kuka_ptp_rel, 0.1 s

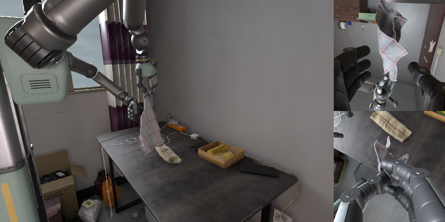R joints 128 33 -114 127 -57 14 -122, 456 -66 1140, 17 21 -96, 61 -79 -7, 0, tips 0 -10 145, 23 -3 145, 0 7 149, -23 -3 145. L joints 70 60 -111 92 1 59 -38, 469 141 991, -10 -99 -14, 99 -10 0, 59, tips 0 39 145, 23 -38 146, 0 -37 146, -23 -38 147. Torso joints 816. Base. Camera 151 -872 1255, 43 87 -23, 89 -45 -4

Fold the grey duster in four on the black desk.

R: PTP_REL {A1 -0.25, A2 1.60, A3 -0.17, A4 0.74, A5 1.07, A6 -0.79, A7 -3.72}
L: PTP_REL {A1 0.25, A2 0.15, A3 0.07, A4 0.27, A5 -0.19, A6 -0.09, A7 0.12}
L: GRIP(59.1)
